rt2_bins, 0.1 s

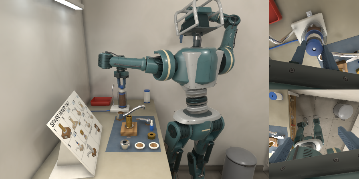R 320 -146 533, 0 0 -100, 0 -100 0, 110. L 400 374 203, 0 0 -100, -79 -61 0, 37. Base. Camera -826 674 570, 91 -30 -30, -32 -95 -2

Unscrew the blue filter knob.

0 128 128 128 128 128 128 0 128 128 128 128 128 131 193 128 128 128
